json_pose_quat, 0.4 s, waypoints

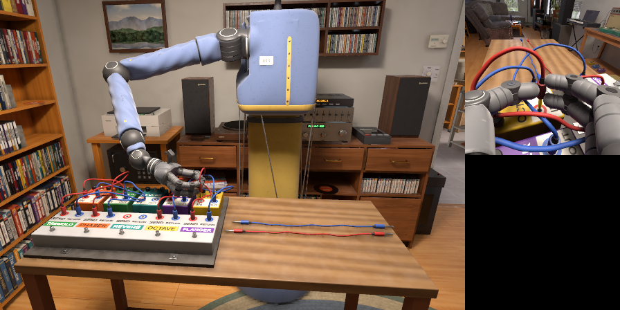R 676 -274 113, 26 93 -27, 96 -27 1, 6, tips 0 -16 159, 15 12 160, -15 12 161. Base. Camera 1542 -36 537, -94 -13 -33, -13 99 -1
{"arm": {"position": [0.676, -0.274, 0.113], "rotation": [0.363, -0.632, -0.485, -0.484], "gripper": 0.006, "thumb": [0.000, -0.016, 0.159], "index": [0.015, 0.012, 0.160], "middle": [-0.015, 0.012, 0.161]}, "base": [0.000, 0.000, 0.000]}

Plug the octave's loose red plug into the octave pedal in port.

{"arm": {"position": [0.677, -0.273, 0.104], "rotation": [0.361, -0.630, -0.487, -0.485], "gripper": 0.000, "thumb": [0.000, -0.004, 0.152], "index": [0.015, 0.003, 0.155], "middle": [-0.015, 0.002, 0.155]}}
